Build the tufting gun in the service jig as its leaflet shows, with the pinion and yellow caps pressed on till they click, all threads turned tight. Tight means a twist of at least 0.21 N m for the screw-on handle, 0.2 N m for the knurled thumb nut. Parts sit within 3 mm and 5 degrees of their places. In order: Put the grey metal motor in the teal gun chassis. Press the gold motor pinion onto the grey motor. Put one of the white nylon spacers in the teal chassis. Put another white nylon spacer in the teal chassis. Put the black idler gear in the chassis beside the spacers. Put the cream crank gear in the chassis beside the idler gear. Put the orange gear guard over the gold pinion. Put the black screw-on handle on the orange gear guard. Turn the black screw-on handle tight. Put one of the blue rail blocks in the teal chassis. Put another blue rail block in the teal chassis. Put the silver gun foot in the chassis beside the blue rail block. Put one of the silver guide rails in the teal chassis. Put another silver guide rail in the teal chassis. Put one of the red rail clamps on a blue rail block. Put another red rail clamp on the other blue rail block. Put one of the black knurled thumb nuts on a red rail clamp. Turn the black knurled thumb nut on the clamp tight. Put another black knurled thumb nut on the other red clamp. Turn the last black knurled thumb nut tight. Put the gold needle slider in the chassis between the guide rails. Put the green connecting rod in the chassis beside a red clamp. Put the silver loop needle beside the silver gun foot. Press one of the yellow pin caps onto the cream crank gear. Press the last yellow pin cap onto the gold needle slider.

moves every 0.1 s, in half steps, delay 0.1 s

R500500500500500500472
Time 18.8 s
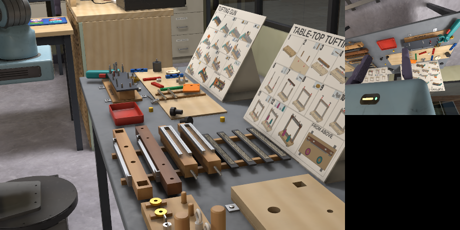C520 R417542608499600501474499597072e375451666

R508506512
R517514529498502501500
R533524555499504503500
R547536577501506504500
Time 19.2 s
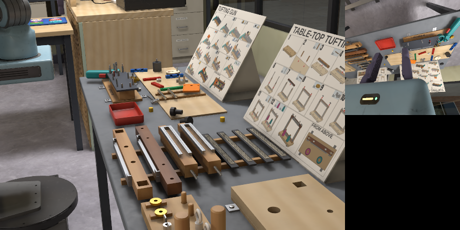C520 R419544613499600500475500597044e376451667

R556544590499506506500
R558546596498506504500
R558544596498506504500
R558546596501506504500
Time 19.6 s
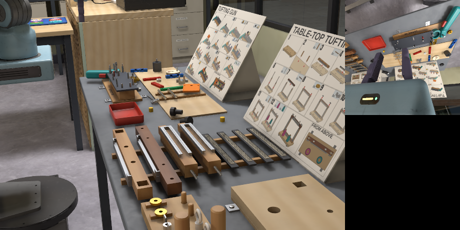C520 R431553632495600499480500598044e381452671

R558546596501506504500
R558544596501506504500
R558544596499506506500
R558546596499506506500
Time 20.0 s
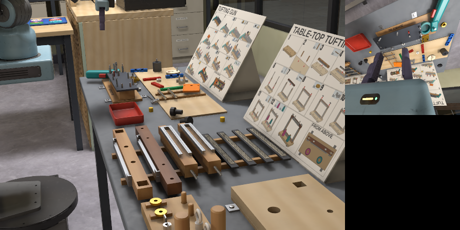C520 R442562651492600499483499599044e392455675

R558546599501506504500
R559546598501506504500
R557544594499506503500
R555544595499506503500
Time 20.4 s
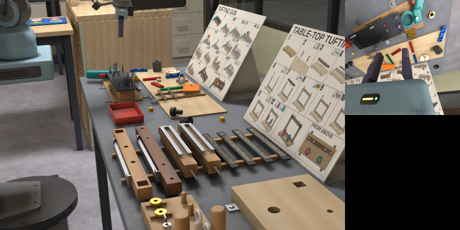C520 R456573675487599499489500599044e406461682

R556544597501508504500
R558546596501508504500
R558546596501506504500
R558544596501506504500
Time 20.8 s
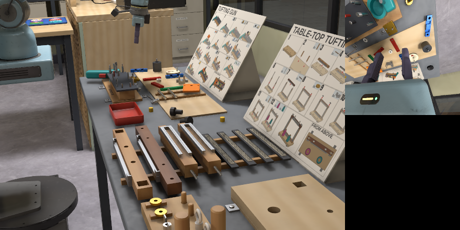C520 R468583696484599499494500600044e420471693

R556544593501506504500
R554542589501506504500
R543540574499504503500
R530536552499502503500
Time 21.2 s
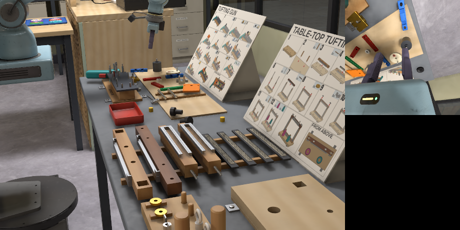C520 R480593716480598500498500600044e431484704

R516528528
R508520512
R502512503
hold
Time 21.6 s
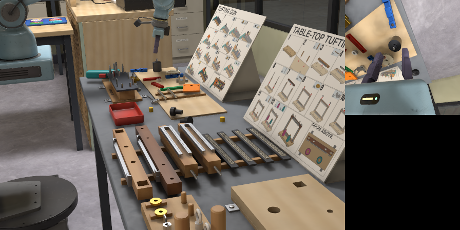C520 R483598721479598500499500600044e436492709

hold
hold
R501500497500502500500
hold
R500500500
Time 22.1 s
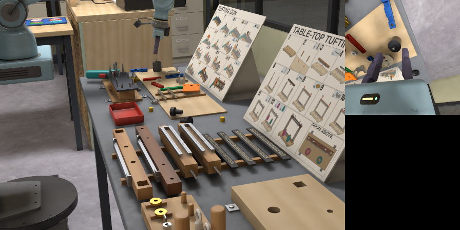C520 R483599721479598500499500600044e436492709

hold
hold
hold
R503516498
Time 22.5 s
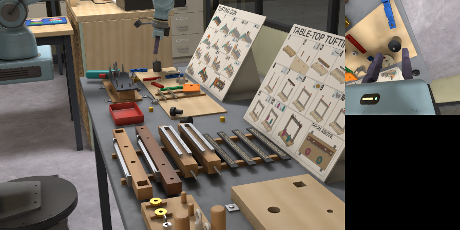C520 R483599721479598500500500600044e436492709

R505532497
R505542497
R502544499
R500542500
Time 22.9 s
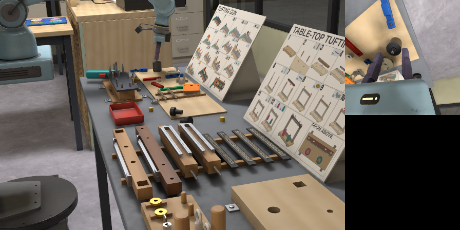C520 R484606720479598500500500600044e439496709

R500534500500498500484
R501520497
R499506496
R499500496
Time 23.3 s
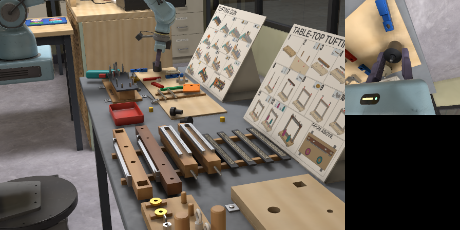C520 R484612720479598500499500600037e441501709

hold
hold
hold
R500476500500502500490
R494450495500506500500
